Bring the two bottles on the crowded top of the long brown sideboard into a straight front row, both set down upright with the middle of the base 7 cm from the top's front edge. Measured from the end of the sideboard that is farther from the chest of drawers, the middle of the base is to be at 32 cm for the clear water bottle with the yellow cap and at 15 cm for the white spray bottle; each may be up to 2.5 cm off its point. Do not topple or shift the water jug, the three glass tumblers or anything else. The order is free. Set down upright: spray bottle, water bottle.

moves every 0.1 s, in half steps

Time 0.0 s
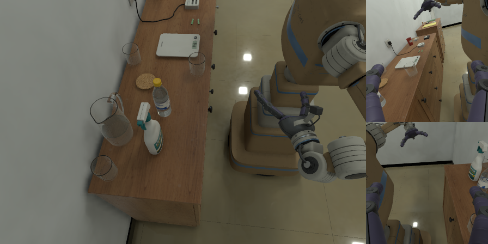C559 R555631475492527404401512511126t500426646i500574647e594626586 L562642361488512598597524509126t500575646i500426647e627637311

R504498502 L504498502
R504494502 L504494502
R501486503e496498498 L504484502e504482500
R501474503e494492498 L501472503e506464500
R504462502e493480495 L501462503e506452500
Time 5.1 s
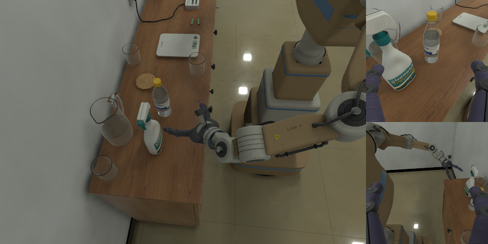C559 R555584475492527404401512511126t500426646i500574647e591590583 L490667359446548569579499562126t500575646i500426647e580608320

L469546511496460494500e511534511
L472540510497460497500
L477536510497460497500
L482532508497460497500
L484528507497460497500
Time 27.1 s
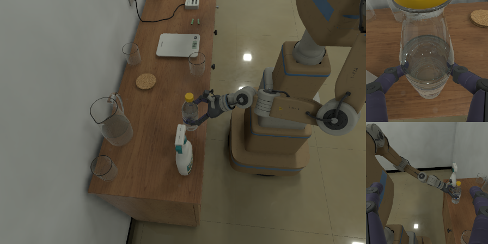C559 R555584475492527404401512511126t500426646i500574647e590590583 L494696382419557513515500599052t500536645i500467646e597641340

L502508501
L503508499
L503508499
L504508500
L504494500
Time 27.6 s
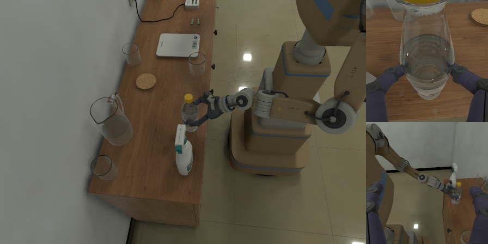C559 R555584475492527404401512511126t500426646i500574647e590590583 L494698382419557513515500599052t500536645i500467646e596641342

hold
hold
hold
hold
hold
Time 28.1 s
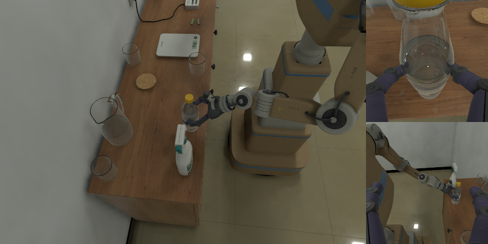C559 R555584475492527404401512511126t500426646i500574647e590590583 L494698382419557513515500599052t500536645i500467646e597641341

L503498499t500479495i500532490
Lt500495499i500508499
Lt500501500i500499500
Lt500503500i500497500
Lt500505500i500493500
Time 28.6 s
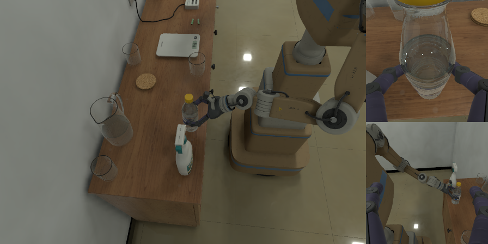C559 R555584475492527404401512511126t500426646i500574647e590590583 L494698382419557513515500599060t500540645i500464646e597641341

Lt500511500i500487500
Lt500512500i500489500
Lt500505501i500494500
L502496501t500499501
Lt500497500
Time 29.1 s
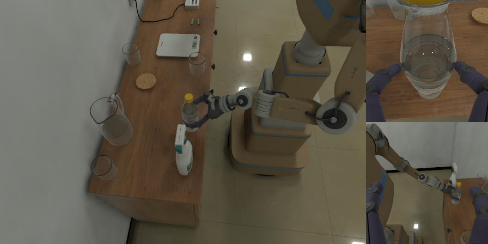C559 R555584475492527404401512511126t500426646i500574647e590590583 L494698382419557513515500599079t500549646i500453647e597641341

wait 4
L502498501
hold
L502498501
hold
hold
L512490498t500509500i500491500
L526480495t500522500i500479500
L544468492t500522501i500475500
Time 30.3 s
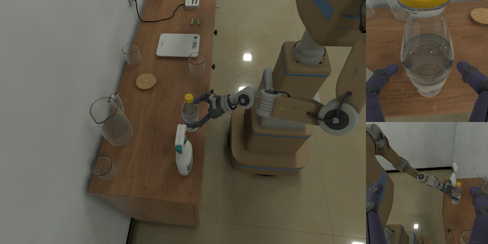C559 R555584475492527404401512511126t500426646i500574647e590590583 L496697382419557513515500599097t500558646i500444647e598641340

L558458491
L564446492t500506500
L567438490t500505499e539462453
L562436491t500503499e532460455
L553442492e526464463
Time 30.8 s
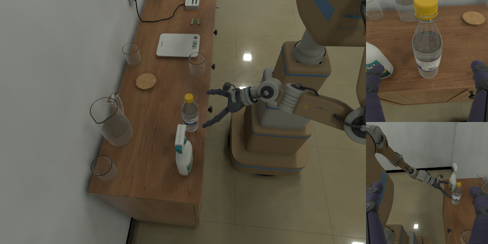C559 R555584475492527404401512511126t500426646i500574647e590590583 L512683379419558513515500599126t500575646i500426647e609632328

L542454493e520472473
L528468496e512482486
L514482497e507492494
Le502498501
hold
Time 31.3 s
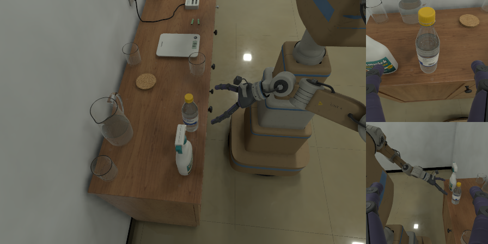C559 R555584475492527404401512511126t500426646i500574647e590590583 L518676378419557513515500599126t500575646i500426647e612627324

L502498501
hold
hold
hold
hold
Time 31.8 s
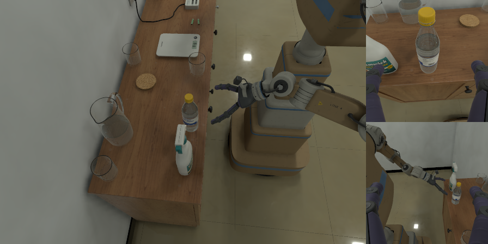C559 R555584475492527404401512511126t500426646i500574647e590590583 L518676378419557513515500599126t500575646i500426647e612628324

hold
hold
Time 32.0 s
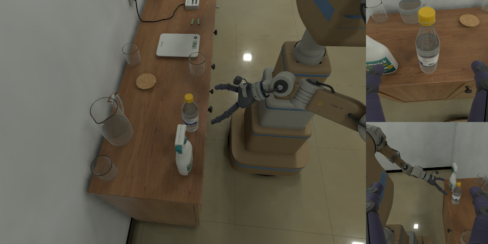C559 R555584475492527404401512511126t500426646i500574647e590590583 L518676378419557513515500599126t500575646i500426647e612628324

hold
hold
hold
hold
hold
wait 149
done
